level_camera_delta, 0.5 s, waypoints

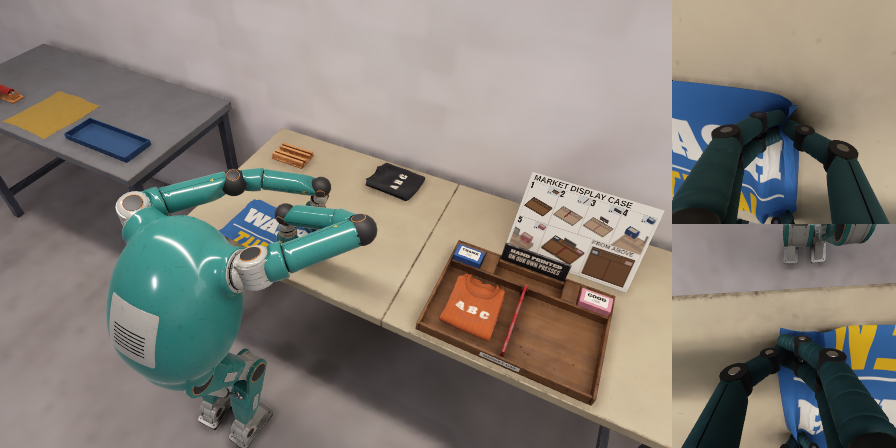R -177 1358 1168, 0 100 0, -88 0 48, 0, tips 0 -2 145, 12 1 146, -12 1 146. L -102 1359 1330, -16 98 10, 85 19 -48, 0, tips 0 7 143, 12 -7 145, -12 -8 146. Base. Camera 2176, -1 71 71, 100 1 0

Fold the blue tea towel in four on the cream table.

R511502493500500500500t500509495i500494497m500492497 L500501500t500496498i500504498m500505499 B500500500
